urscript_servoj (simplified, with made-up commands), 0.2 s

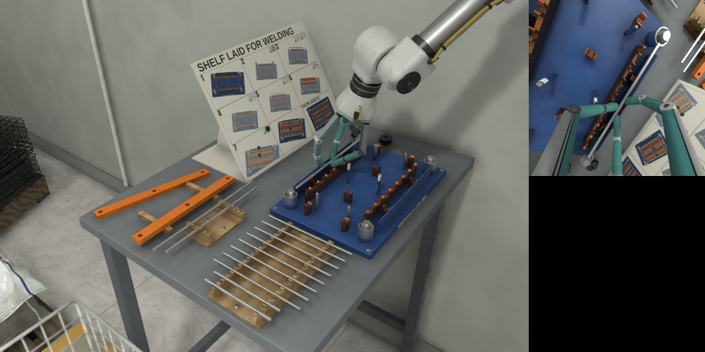R joints 48 113 -92 116 64 -36 64, 280 -709 55, 23 -20 -95, 70 -64 31, 20, tips 0 -3 197, 20 12 200, -20 12 200. Torso joints 433. Base. Camera 468 233 640, -3 -84 -55, -100 5 -3
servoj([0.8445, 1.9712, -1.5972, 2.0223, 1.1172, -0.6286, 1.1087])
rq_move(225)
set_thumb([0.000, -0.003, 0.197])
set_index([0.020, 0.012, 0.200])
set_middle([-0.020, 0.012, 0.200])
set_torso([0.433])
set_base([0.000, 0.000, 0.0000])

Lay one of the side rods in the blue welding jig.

servoj([0.8472, 1.9694, -1.6128, 2.0245, 1.0800, -0.6188, 1.1374])
rq_move(247)
set_thumb([0.000, 0.001, 0.196])
set_index([0.018, 0.008, 0.199])
set_middle([-0.018, 0.008, 0.199])
